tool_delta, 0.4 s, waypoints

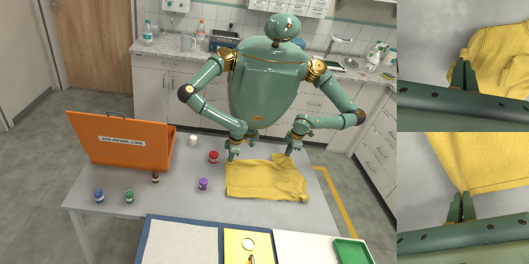R 266 893 935, 1 100 -1, -4 0 -100, 4. L 575 860 977, -2 100 2, -2 2 -100, 2. Base. Camera 941, 7 62 79, 99 -11 0

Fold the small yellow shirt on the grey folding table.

R500519491500500501497 L499541480499501500499 B500500500
